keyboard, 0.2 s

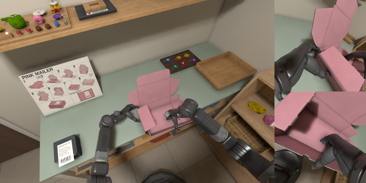R 181 784 325, 2 92 -39, -28 38 88, 93, tips 14 -9 124, 21 100 126, 5 96 125, -12 96 122, -27 97 106. L -20 765 393, 88 47 -5, -4 -3 -100, 92, tips 16 7 123, 21 -95 127, 4 -104 125, -13 -105 121, -28 -103 103. Base. Camera 1640, -4 80 60, 100 4 0

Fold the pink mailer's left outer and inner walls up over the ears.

L> x2 thumb 1 -1 0
